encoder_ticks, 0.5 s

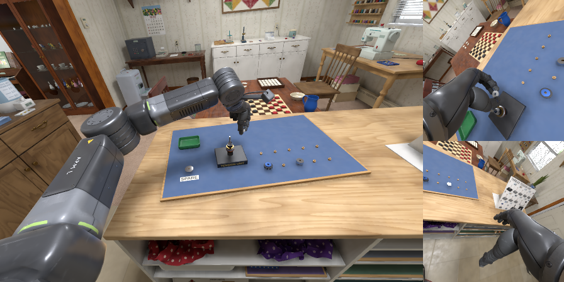R joints 9 130 28 120 111 -62 47, 429 -264 300, 0 0 -100, 100 0 0, 96, tips 15 -12 123, 21 106 124, 4 106 125, -13 107 122, -28 104 102. L joints 105 44 -84 86 65 -76 51, 651 249 148, 0 0 -100, -99 -13 0, 11, tips 15 -34 124, 24 -60 125, 6 -60 125, -10 -41 57, -21 -41 52. Torso joints 191. Base. Head 31 29. Camera 160 53 492, 66 46 -60, 52 -85 -8
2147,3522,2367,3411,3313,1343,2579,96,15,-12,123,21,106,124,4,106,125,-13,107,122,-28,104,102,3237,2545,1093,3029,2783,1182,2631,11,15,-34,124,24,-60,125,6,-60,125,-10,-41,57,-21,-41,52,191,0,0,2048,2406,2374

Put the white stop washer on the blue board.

2148,3523,2368,3412,3314,1343,2579,96,15,-12,123,21,106,124,4,106,125,-13,107,122,-28,104,102,3173,2454,1077,2947,2722,1238,2666,0,15,-42,122,24,-56,124,6,-57,124,-10,-43,56,-21,-42,51,191,0,0,2048,2406,2374
